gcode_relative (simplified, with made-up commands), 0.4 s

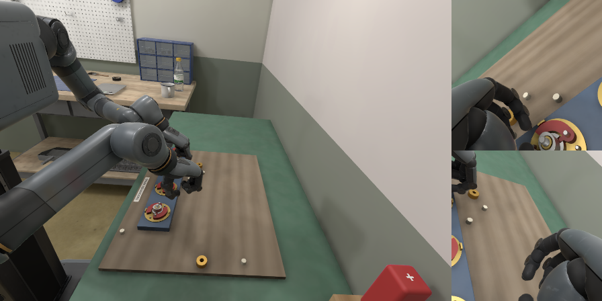R 501 -65 108, 0 0 -100, 77 64 0, 7, tips 17 30 108, 25 62 109, 6 44 75, -13 40 67. L 454 170 48, 1 0 -100, -100 3 -1, 5, tips 17 -31 107, 25 -61 109, 6 -43 75, -13 -40 67. Base. Camera 558 -513 512, 8 86 -51, 99 -4 10

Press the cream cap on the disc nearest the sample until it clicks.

T2 G91 G1 X-3.9 Y1.3 Z-13.8 A0.0 B0.0 C0.0 S4.9
